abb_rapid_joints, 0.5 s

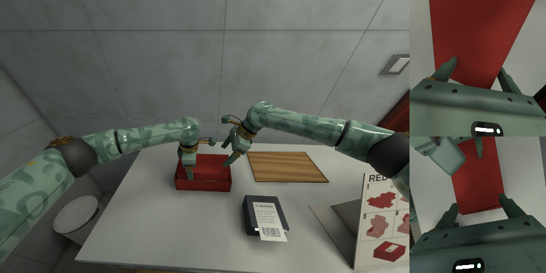R joints 94 30 -92 81 125 -75 -22, 564 -74 966, 4 45 -89, 100 -2 3, 92. L joints 87 17 -90 79 108 -101 3, 546 65 905, 7 0 -100, -100 1 -7, 91. Torso joints 317. Base. Head 1 38. Camera 161 2 1366, 79 2 -61, 2 -100 0
T_ROB_R: MoveAbsJ [94.2,30.1,-92.4,81.0,125.0,-74.6,-21.9], vmax, fine, tool0;
T_ROB_R: g_MoveTo 91.8;
T_ROB_L: MoveAbsJ [87.4,17.0,-89.6,78.9,108.0,-100.8,3.3], vmax, fine, tool0;
T_ROB_L: g_MoveTo 91.0;
Set_torso [316.8];
Set_base [0.0,0.0,0.0];
Set_head [1.2,37.5];

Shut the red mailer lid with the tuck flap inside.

T_ROB_R: MoveAbsJ [88.5,27.9,-92.0,75.8,121.5,-71.5,-26.9], vmax, fine, tool0;
T_ROB_L: MoveAbsJ [87.3,15.3,-89.5,74.4,112.6,-103.2,1.4], vmax, fine, tool0;
T_ROB_L: g_MoveTo 110.0;
Set_base [0.0,-0.2,0.0];
